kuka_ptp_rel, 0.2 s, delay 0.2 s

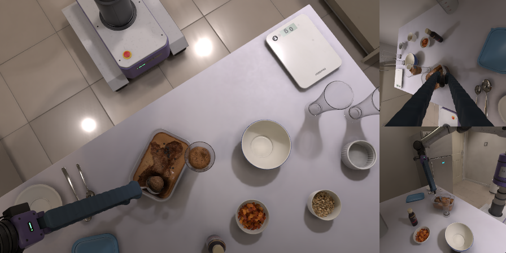R joints 34 75 40 31 81 -36, 878 -318 150, 10 54 -84, -9 -83 -55, 20. Torso joints 270. Camera 946 -158 985, -15 9 -98, 55 84 0

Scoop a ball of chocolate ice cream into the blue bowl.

PTP_REL {A1 1.26, A2 -2.16, A3 4.75, A4 2.62, A5 -1.89, A6 4.69}
GRIP(0.0)
